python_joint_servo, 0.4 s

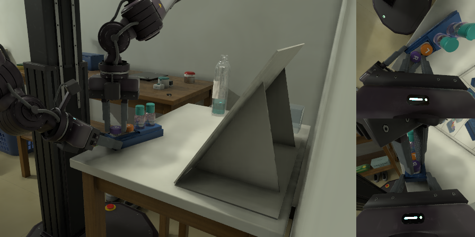R joints 17 45 -101 66 17 37 -151, 239 -136 18, 20 86 -47, 97 -23 0, 57. L joints 28 -4 -85 63 -55 -57 79, 246 -118 51, 0 0 -100, 83 56 0, 28. Torso joints 931. Base. Camera 691 -599 289, -47 83 -31, 86 51 5
right.servo_j([0.293, 0.782, -1.754, 1.151, 0.298, 0.646, -2.638])
right.gripper.move(0.057)
left.servo_j([0.482, -0.078, -1.491, 1.091, -0.961, -0.986, 1.377])
left.gripper.move(0.028)
torso.move(0.931)
base.move(0.000, 0.000, 0.000)

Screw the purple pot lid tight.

right.servo_j([0.292, 0.779, -1.754, 1.148, 0.297, 0.648, -2.637])
right.gripper.move(0.047)
left.servo_j([0.604, -0.124, -1.673, 1.067, -1.015, -0.836, 0.975])
left.gripper.move(0.000)
